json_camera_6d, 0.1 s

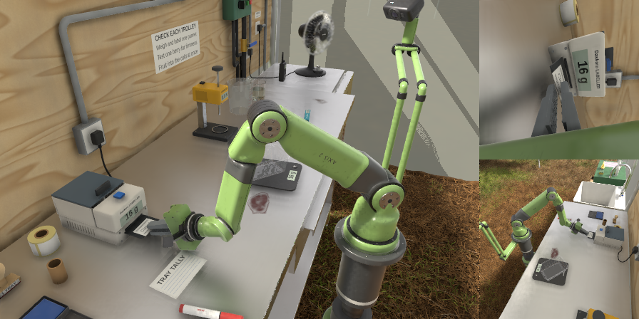R -236 180 920, -86 12 49, -32 -88 -36, 9. Camera 647, -1 -86 -50
{"arm": {"position": [-0.236, 0.180, 0.920], "rotation": [-0.389, 0.469, -0.793, -0.323, -0.876, -0.359], "gripper": 0.009}}

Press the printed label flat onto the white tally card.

{"arm": {"position": [-0.238, 0.176, 0.918], "rotation": [-0.389, 0.469, -0.793, -0.323, -0.876, -0.359], "gripper": 0.010}}
